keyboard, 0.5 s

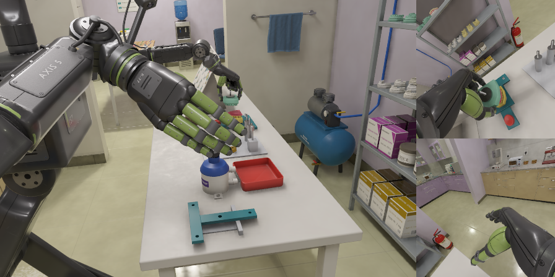R 7 168 445, 70 66 27, 36 0 -93, 96, tips 15 -12 123, 21 106 124, 4 106 125, -13 107 122, -28 104 102. L 69 370 1225, 0 100 -1, -100 0 -8, 36, tips 15 -11 124, 16 -79 125, 6 -45 63, -10 -43 56, -22 -42 51. Base. Camera 497, -2 41 91, 100 6 0

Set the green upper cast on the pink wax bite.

L> d5 f24 w11 q2 x15
